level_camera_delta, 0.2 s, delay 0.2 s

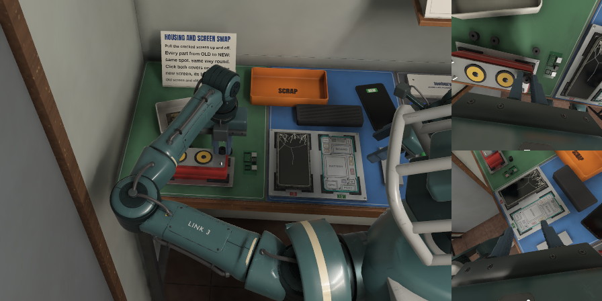R 325 874 724, -55 81 21, 36 1 93, 57. L -11 938 772, 0 100 1, 100 0 -7, 16. Base. Camera 1010, 0 77 63, 100 0 0

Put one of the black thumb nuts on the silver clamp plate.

R500500500 L498501500501604501490 B500500500
